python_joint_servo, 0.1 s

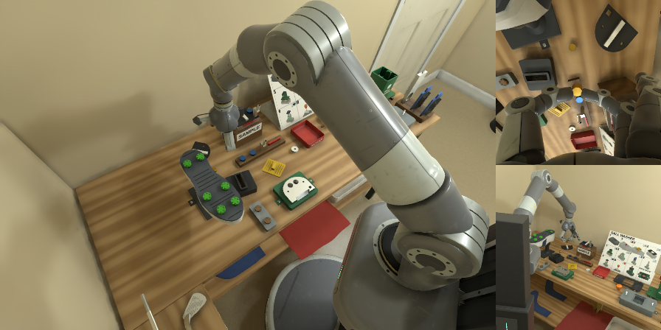R joints 7 49 -18 87 5 54 -2, 645 -210 140, 1 0 -100, 71 -71 1, 12, tips 0 -21 158, 30 106 171, 0 15 160, -30 106 171. Torso joints 846. Base. Camera 271 315 875, 28 -52 -81, -88 -48 0
arm.servo_j([0.126, 0.851, -0.317, 1.525, 0.080, 0.942, -0.035])
arm.gripper.move(0.012)
arm.move_thumb(0.000, -0.021, 0.158)
arm.move_index(0.030, 0.106, 0.171)
arm.move_middle(0.000, 0.015, 0.160)
arm.move_ring(-0.030, 0.106, 0.171)
torso.move(0.846)
base.move(0.000, 0.000, 0.000)

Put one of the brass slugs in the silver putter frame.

arm.servo_j([0.098, 0.730, -0.375, 1.653, 0.085, 0.959, 0.057])
arm.gripper.move(0.000)
arm.move_thumb(0.000, -0.015, 0.155)
arm.move_index(0.030, 0.098, 0.175)
arm.move_middle(0.000, 0.007, 0.156)
arm.move_ring(-0.030, 0.099, 0.175)
